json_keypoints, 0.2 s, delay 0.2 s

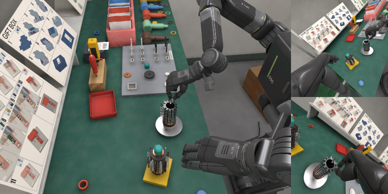R 474 -10 166, 14 -3 -99, 98 -14 14, 0, tips 16 40 123, 16 53 125, 6 45 63, -10 43 56, -22 42 51. L 435 351 333, -9 -15 -98, -86 50 0, 96, tips 15 12 123, 21 -106 124, 4 -106 125, -13 -107 122, -28 -104 102. Base. Camera 594 593 840, -1 -67 -74, -100 6 -3
{"right": {"points": [456.8, -5.9, 284.9, 463.7, -8.5, 164.7, 483.3, -11.4, 167.5], "thumb": [16.1, 39.8, 123.5], "index": [16.4, 52.8, 125.2], "middle": [6.2, 44.9, 62.8], "ring": [-10.0, 42.9, 55.8], "little": [-21.9, 42.0, 50.6]}, "left": {"points": [446.3, 369.4, 451.4, 385.3, 380.1, 333.4, 485.6, 321.9, 333.3], "thumb": [15.1, 12.0, 123.1], "index": [21.1, -105.7, 124.2], "middle": [4.0, -106.2, 125.3], "ring": [-12.5, -106.9, 121.5], "little": [-28.1, -104.4, 102.2]}, "base": [0.0, 0.0, 0.000]}

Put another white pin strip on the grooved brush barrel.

{"right": {"points": [466.0, -13.4, 285.2, 473.8, -13.6, 165.1, 493.3, -10.6, 168.0], "thumb": [17.1, 47.8, 121.5], "index": [18.4, 43.8, 122.2], "middle": [6.1, 44.9, 62.6], "ring": [-10.1, 43.1, 55.7], "little": [-21.4, 41.6, 51.0]}, "left": {"points": [447.3, 369.5, 451.1, 386.2, 380.4, 333.1, 486.5, 322.1, 332.9]}, "base": [0.0, -0.1, 0.000]}
